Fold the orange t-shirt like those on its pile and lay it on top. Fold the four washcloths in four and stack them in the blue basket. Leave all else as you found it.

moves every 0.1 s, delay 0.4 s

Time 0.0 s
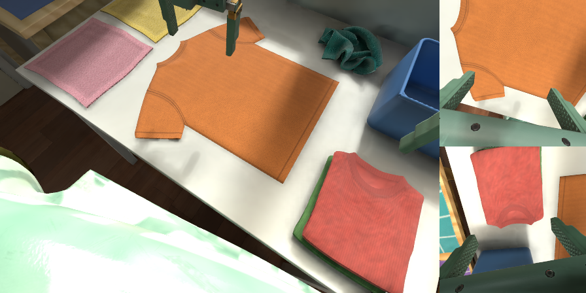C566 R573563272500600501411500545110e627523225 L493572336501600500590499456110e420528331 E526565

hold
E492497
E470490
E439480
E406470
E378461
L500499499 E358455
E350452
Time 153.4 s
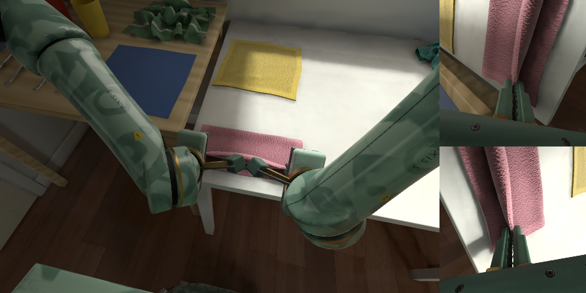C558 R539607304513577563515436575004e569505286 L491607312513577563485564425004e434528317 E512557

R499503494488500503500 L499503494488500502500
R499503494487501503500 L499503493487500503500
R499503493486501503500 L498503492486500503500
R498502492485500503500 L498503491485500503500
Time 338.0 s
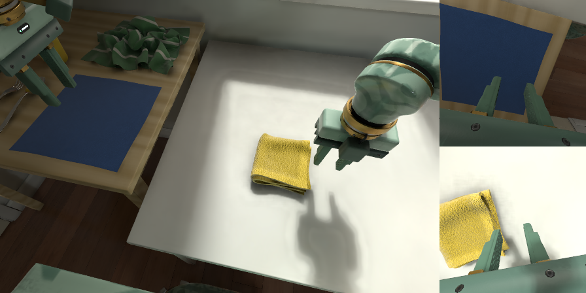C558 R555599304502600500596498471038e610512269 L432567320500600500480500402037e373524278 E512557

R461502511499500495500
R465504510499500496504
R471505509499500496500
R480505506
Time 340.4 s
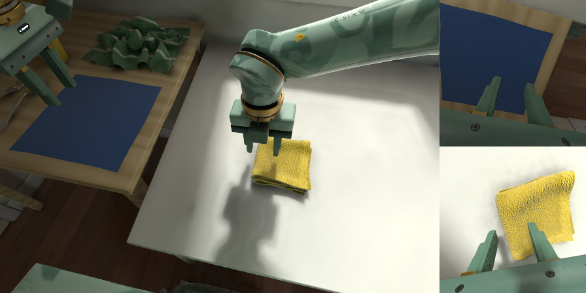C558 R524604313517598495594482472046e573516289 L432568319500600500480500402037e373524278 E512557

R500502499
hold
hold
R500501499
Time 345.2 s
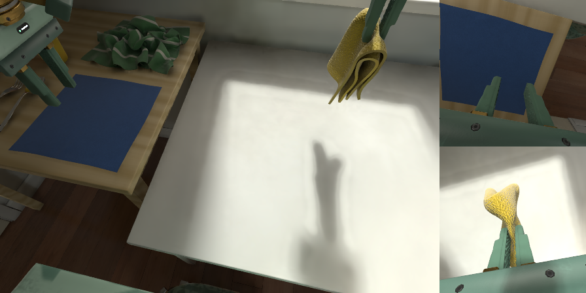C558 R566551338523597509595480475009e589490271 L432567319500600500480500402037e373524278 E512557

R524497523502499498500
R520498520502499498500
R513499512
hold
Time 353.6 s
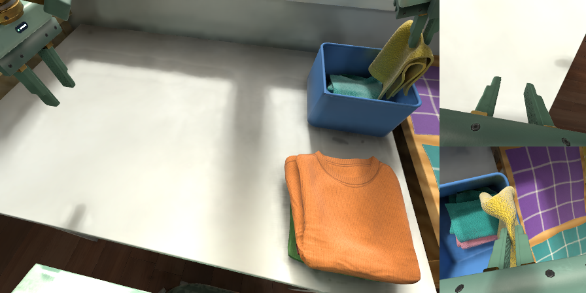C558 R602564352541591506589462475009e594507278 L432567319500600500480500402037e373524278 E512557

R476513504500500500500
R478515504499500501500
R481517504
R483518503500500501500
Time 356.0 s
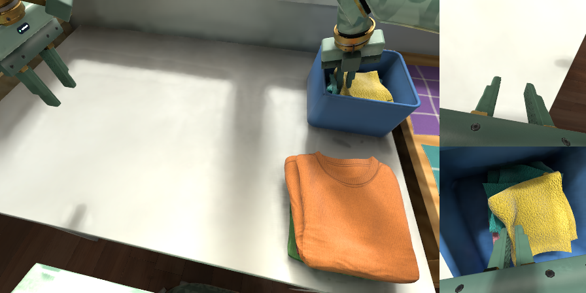C558 R580595357534594503592468477009e584527288 L432567319500600500480500402037e373524278 E512557

R497500500502499508500
R496500500502499508500
R496499500502499509497
R494499500502499510496
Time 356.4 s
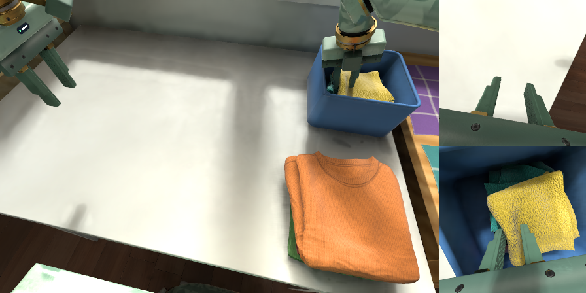C558 R580595357531595504593471478024e585527288 L432567319500600500480500402037e373524278 E512557

R493499501502499511500
R493499501502499511500
R495496501502499509503
R497485500502500506500
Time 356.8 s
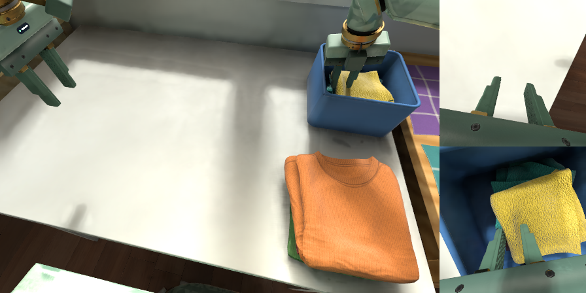C558 R578595357519598507596483478021e590527286 L432567319500600500480500402037e373524278 E512557

R500474499502500502503
R501468499502500500500
R501469498501500499503
R502471497501500499500
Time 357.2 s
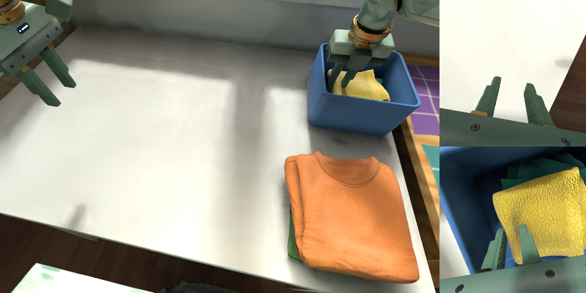C558 R576594358504599510598498480023e594529284 L432567319500600500480500402037e373524278 E512557

R503472495501500498503
R504473494
R504475493500501499500
R504477493501501499500
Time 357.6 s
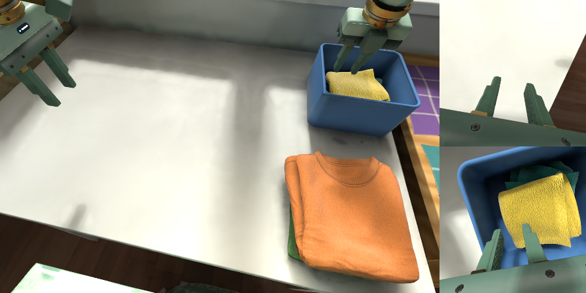C558 R576581358503599513598499480029e596521282 L432567319500600500480500402037e373524278 E512557

R504479493501500499504
R505481493
R503486494500500499500
R502491496
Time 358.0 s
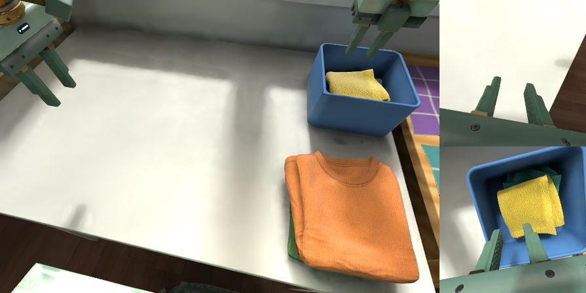C558 R577571355505599514598498479032e598516280 L432567319500600500480500402037e373524278 E512557

hold
hold
R500500500
E502499
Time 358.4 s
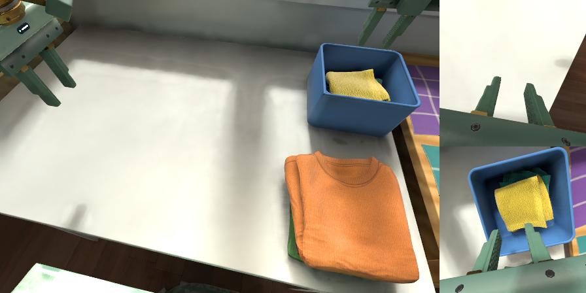C558 R579563353506599515598497479036e600511277 L432567319500600500480500402037e373524278 E512557

E516492
E544480
E578465
E609451
E631441
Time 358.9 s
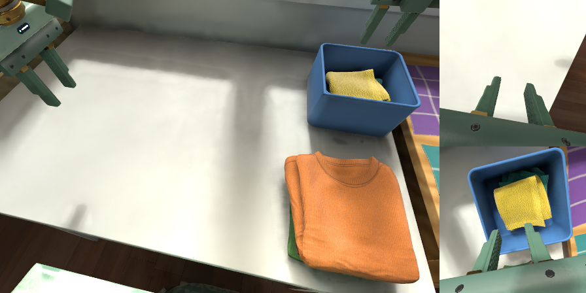C558 R579563352507599515598497479036e600511276 L432567320500600500480500402037e373524278 E512557

E640437
E633440
E613449
E581463
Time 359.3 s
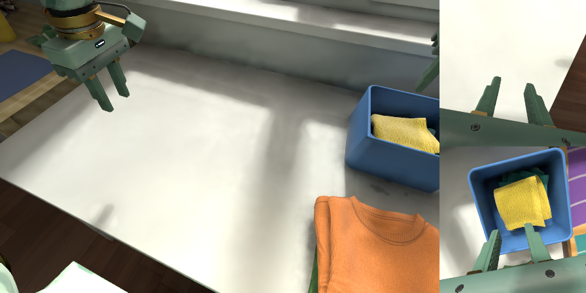C549 R614565318511599512585497448036e609514239 L465570335500600500449500414037e396527316 E531549

E546479
hold
hold
hold
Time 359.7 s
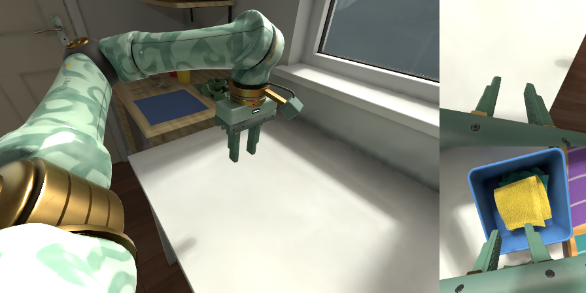C536 R642570250515599505550497413036e600518184 L520575337500600500414500449037e449531353 E560536

hold
hold
hold
R495500498500502500500 L498499504500496500500
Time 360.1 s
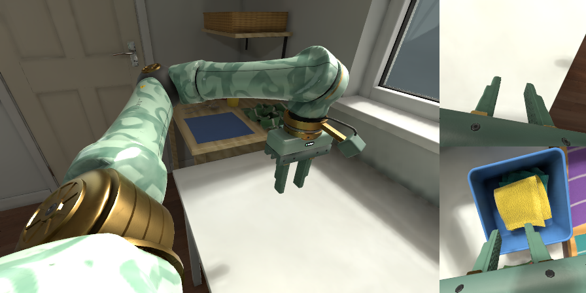C532 R644572227516599502535497407036e591520168 L537577332500600500407500464037e470533359 E569532

R490500496500505501500 L497498509500492500500
R487499494501507501500 L497497513500490500500
R486499494501508501500 L497497515500489500500
R485500493500508501500 L496497516500487500500
R483501493500509502500 L496496517501486500500
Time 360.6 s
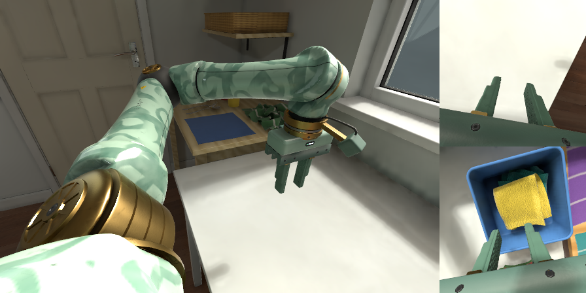C532 R643572226516599502533497406036e591520168 L536576333500600500408500460037e470533359 E569531

R481500493501510502500 L496496518501485500500
R481500492501510502500 L496496519500485500500
R480500491500511502500 L495496520500484500500
R479501492500511502500 L494496522500483500497
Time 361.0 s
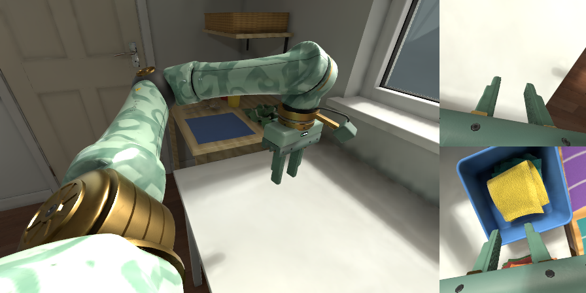C532 R636572223514599501520498402036e591519161 L535575341500600500418500442037e466535359 E569531

R478500491501512502500 L495496522501482500500
R479500490501512502503 L495496522501482500500
R478500491500512502500 L495496522500482500500
R477501491500512502500 L494496524500482500500
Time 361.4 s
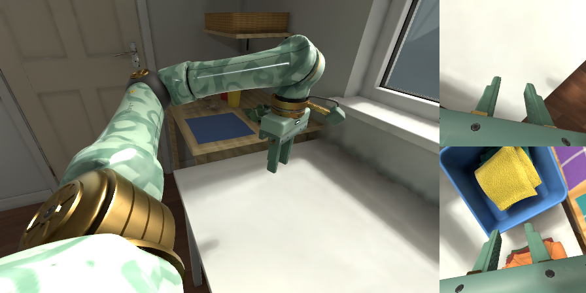C532 R628573220512599500504499400036e589519155 L533574350500600499434499425033e463536359 E569531

R477500491501512502500 L495496524501482500500
R478500490501512503500 L495495523501481500500
R478501490501512503500 L495495523501481500500
R478501491500512502500 L494495523500482500500
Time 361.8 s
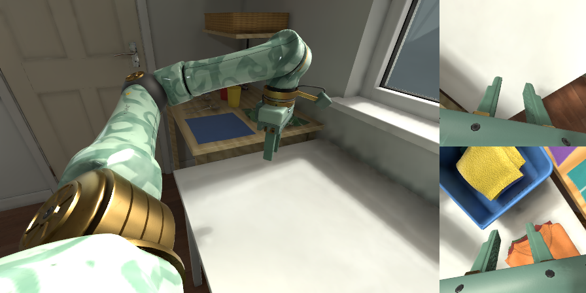C532 R619573217510600499488500401039e588519151 L532572358500600499454499411034e461536359 E569531

R478501492500512502500 L495496522500483500500
R479500492501512502500 L495496522501483500497
R480500491501511502500 L495496521501483500500
R481500491500511502500 L495496519500484500500
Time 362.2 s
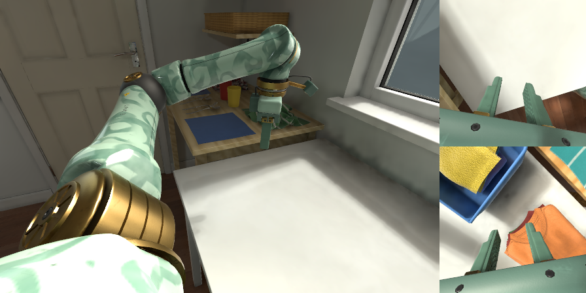C532 R610573213506600499471501404039e587520144 L530570369500600500480500402034e460537359 E569531

R481501492500510502500 L496496518500485501500
R482501493500509502500 L496496518501486501500
R484500494501508502500 L497497517501487500500
R485500494501508502500 L496497515501488500500
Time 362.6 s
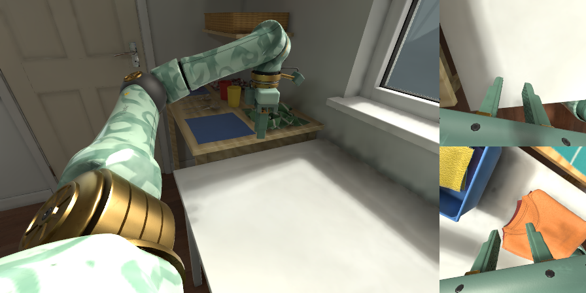C532 R602574209504600499454501411039e585521139 L528569378500600499505499400031e461536359 E569531

R487500495500507502500 L496497513500489500500
R489500495500506501500 L497498511500491500500
L498499506501495500500
R498499499500501500500
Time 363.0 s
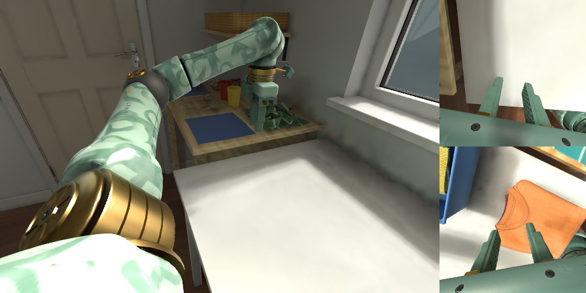C532 R594574206501600500443501418039e584523135 L526568386500600500525500403031e462535359 E569531

L500499500
hold
hold
B500502500
